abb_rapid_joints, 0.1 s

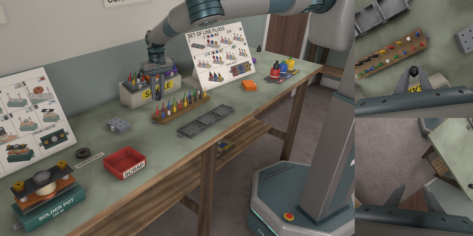R joints 85 69 -88 80 -92 87 -141, 591 -599 199, 0 0 -100, 48 88 0, 62. L joints 67 94 -96 94 89 -61 1, 367 702 62, 0 0 -100, -1 100 0, 28. Torso joints 774. Base. Camera -701 1177 651, 75 -41 -52, -47 -88 0
T_ROB_R: MoveAbsJ [84.9,69.3,-87.5,80.0,-91.5,87.4,-140.6], vmax, fine, tool0;
T_ROB_R: g_MoveTo 61.5;
T_ROB_L: MoveAbsJ [66.7,94.1,-95.8,94.2,89.3,-60.8,0.5], vmax, fine, tool0;
T_ROB_L: g_MoveTo 27.8;
Set_torso [774.1];
Set_base [0.0,0.0,0.0];

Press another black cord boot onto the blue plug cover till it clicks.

T_ROB_R: MoveAbsJ [85.7,69.3,-88.2,79.9,-91.3,87.3,-140.6], vmax, fine, tool0;
T_ROB_L: MoveAbsJ [70.8,94.7,-95.1,103.6,85.5,-66.2,10.1], vmax, fine, tool0;
T_ROB_L: g_MoveTo 19.9;
Set_torso [772.2];
Set_base [-0.1,0.1,0.0];
